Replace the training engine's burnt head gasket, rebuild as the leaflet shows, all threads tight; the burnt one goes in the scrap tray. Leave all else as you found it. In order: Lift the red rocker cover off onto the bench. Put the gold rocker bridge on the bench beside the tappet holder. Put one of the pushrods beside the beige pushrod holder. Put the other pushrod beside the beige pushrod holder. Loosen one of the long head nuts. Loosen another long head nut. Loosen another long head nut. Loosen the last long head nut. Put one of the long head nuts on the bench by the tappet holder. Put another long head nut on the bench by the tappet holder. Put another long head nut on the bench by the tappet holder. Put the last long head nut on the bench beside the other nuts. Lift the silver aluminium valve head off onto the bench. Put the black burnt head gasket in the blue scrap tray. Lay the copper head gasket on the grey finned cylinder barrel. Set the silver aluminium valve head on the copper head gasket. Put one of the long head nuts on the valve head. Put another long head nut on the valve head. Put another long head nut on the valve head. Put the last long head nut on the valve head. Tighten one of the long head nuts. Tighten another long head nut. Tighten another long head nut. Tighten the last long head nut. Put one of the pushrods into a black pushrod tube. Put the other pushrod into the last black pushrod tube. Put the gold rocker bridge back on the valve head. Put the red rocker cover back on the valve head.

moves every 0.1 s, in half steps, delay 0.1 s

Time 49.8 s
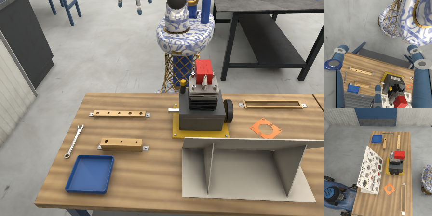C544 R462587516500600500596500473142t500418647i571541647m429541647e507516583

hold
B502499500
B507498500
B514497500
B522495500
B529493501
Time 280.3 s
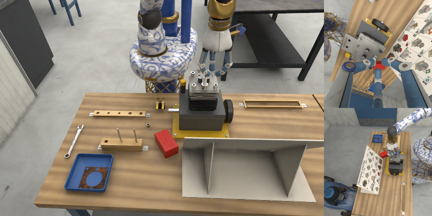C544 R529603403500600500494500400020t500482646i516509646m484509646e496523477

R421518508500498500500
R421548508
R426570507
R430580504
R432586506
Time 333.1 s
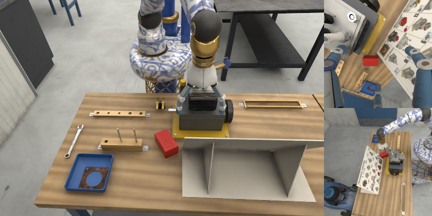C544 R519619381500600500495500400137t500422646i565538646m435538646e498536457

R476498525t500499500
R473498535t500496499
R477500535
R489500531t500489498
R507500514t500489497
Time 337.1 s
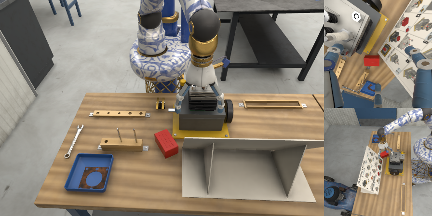C544 R519619383500600500495500400142t500413643i565538646m435538646e497534458

R481502504
R475498524t500501500
R474500533t500496499
R480498535t500493499
R491500532t500489498
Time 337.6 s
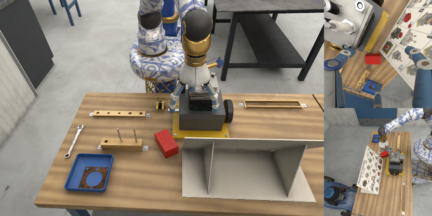C544 R514619385500600499494499400128t500435648i565538646m435538646e495532460

R506498516t500487497
R516500494
R524500475t500499500
R526500467t500503501
R523500465t500508502
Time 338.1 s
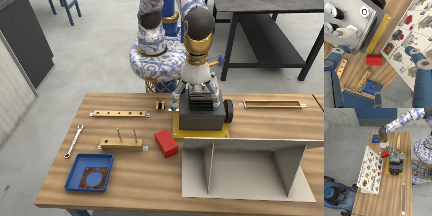C544 R516619386500600500495500400142t500414643i565538646m435538646e495532461

R512500467t500515504
R492500483t500518505
R481500504
R477498523t500500501
R475500534t500496499
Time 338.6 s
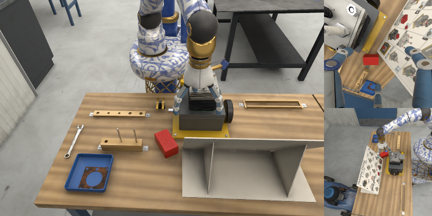C544 R517619382500600500494500400132t500429647i565538646m435538646e496535457

R480500535t500494499
R488500533t500489497
R506498513t500487497
R516498494
R524502475t500500501
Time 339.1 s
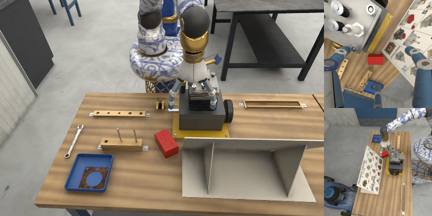C544 R514619388500600499495499400136t500422646i565538646m435538646e494530463

R526500467t500503501
R526500464t500508502
R515500467t500516505
R494504484t500518505
R481500507t500508502
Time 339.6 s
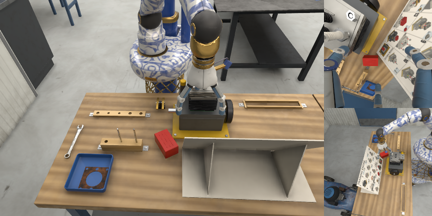C544 R519619381500600501495501400135t500424646i565538646m435538646e497536457

R476496525t500499500
R474500533
R478500533t500493499
R489500531t500488497
R507500514t500487497
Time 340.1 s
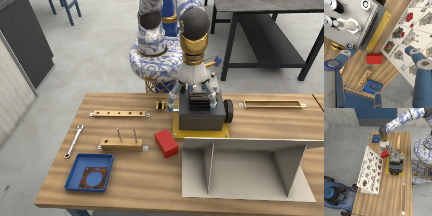C544 R513619388501600499495499400134t500427647i565538646m435538646e494530463

R516500494t500496499
R523500477t500501500
R526498467t500503501
R523500465t500508502
R513502466t500515505
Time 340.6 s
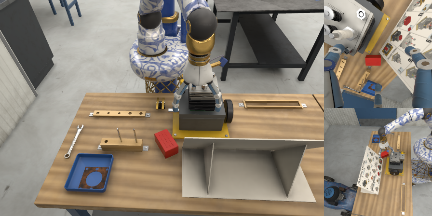C544 R518618384500600500495500400142t500412642i565538646m435538646e496533460

R494504484t500517505
R482500505t500508502
R476496525t500499500
R474500533
R478500533t500494499
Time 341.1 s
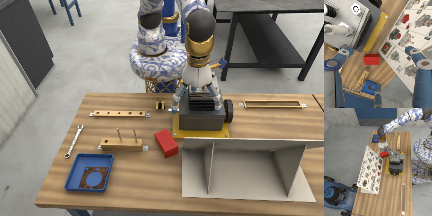C544 R515619383500600499494499400129t500433648i565538646m435538646e496534459

R488500533t500488497
R497500522t500487497
Rt500495498
R498500499t500500501
Rt500502501
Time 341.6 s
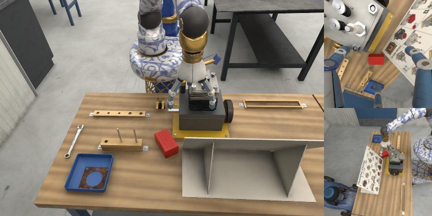C544 R513619389500600500495500400136t500422646i565538646m435538646e494530464

Rt500502501
R509500494
R519498486
R526500474
R527498465
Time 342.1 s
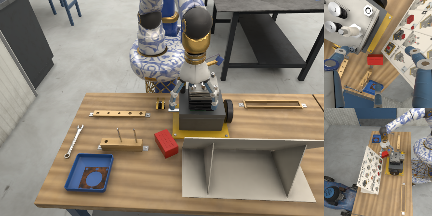C544 R515619387500600500495500400138t500420646i565538646m435538646e494531462

R522500462t500508502
R513500466t500516504
R488504482t500518505
R475500502t500506502
R480498520t500499500
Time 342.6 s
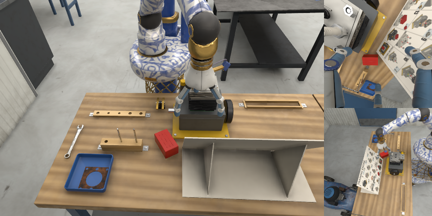C544 R516619381500600500494500400132t500429647i565538646m435538646e496535457

R493500529t500496499
R499500531
R501500532t500491498
R500502529t500485497
R501504524t500478496
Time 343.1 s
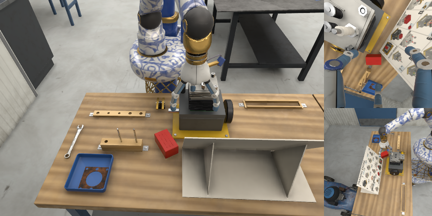C544 R515618386501600499494499400122t500443649i565538646m435538646e494531462

R498504521t500472495e507494512
R501504517t500467493
Rt500463491
R502504516t500459489
Rt500456487
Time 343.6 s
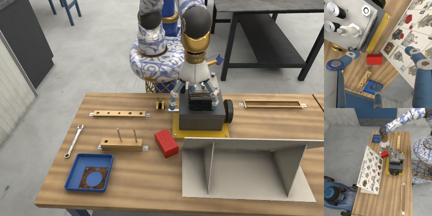C544 R515618387501600499494499400122t500444649i565538646m435538646e495531463

Rt500455485
R501504520t500454484
R501504520502498501500t500454483
R498504521t500453482
R497504522t500453481
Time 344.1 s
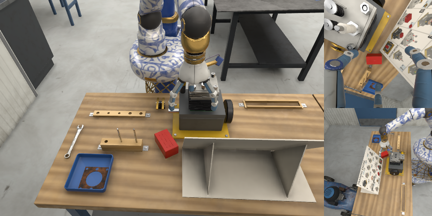C544 R514618386500600498494498400125t500440649i565538646m435538646e495531463

R495504523t500453482
R500502519
R494500501t500513507
R491500492t500527513
R492498490t500526512
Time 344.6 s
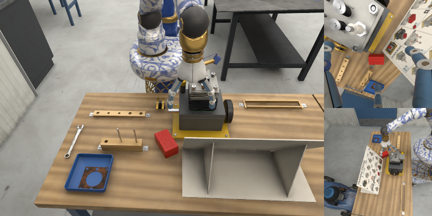C544 R512619388500600500495500400142t500410641i565538646m435538646e494530464

R497492479t500514505
R501486472t500506502
R503488481
R502496494
hold
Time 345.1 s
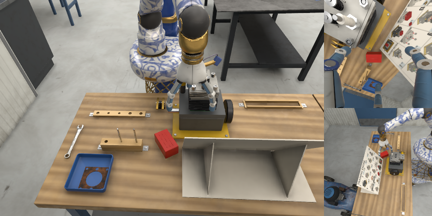C544 R512617384500600500495500400135t500425646i565538646m435538646e495532461

hold
R501504510
R500508522
R504510524
R505508518
R504504508
